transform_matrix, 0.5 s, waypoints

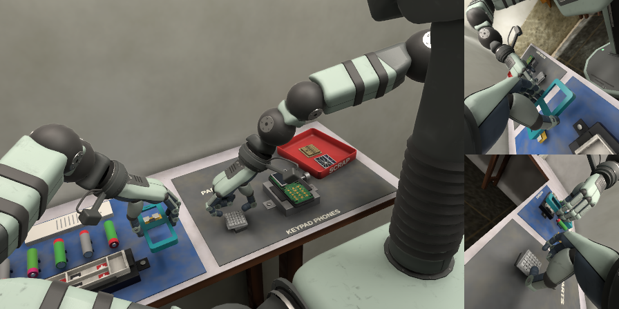R 408 73 32, 0 3 -100, 18 98 3, 24, tips 13 14 91, 14 65 92, 5 37 62, -8 34 55. L 403 224 79, 0 0 -100, 0 100 0, 46, tips 13 -9 104, 17 -68 105, 3 -68 106, -11 -68 102. Base. Camera -126 277 569, 76 -31 -57, -43 -90 -8
right matrix: -0.983 0.185 0.002 0.408 0.185 0.982 0.029 0.073 0.003 0.029 -1.000 0.032; gripper: 0.024; thumb: 0.013 0.014 0.091; index: 0.014 0.065 0.092; middle: 0.005 0.037 0.062; ring: -0.008 0.034 0.055
left matrix: -1.000 0.002 -0.004 0.403 0.002 1.000 0.004 0.224 0.004 0.004 -1.000 0.079; gripper: 0.046; thumb: 0.013 -0.009 0.104; index: 0.017 -0.068 0.105; middle: 0.003 -0.068 0.106; ring: -0.011 -0.068 0.102
base: 0.000 0.000 0.000

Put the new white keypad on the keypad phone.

right matrix: -0.983 0.185 0.002 0.407 0.184 0.982 0.029 0.071 0.003 0.028 -1.000 0.013; thumb: 0.014 0.014 0.091
left matrix: -1.000 0.008 -0.009 0.403 0.008 1.000 0.001 0.223 0.009 0.001 -1.000 0.079; gripper: 0.031; thumb: 0.012 -0.024 0.103; index: 0.018 -0.059 0.104; middle: 0.004 -0.062 0.105; ring: -0.010 -0.066 0.102
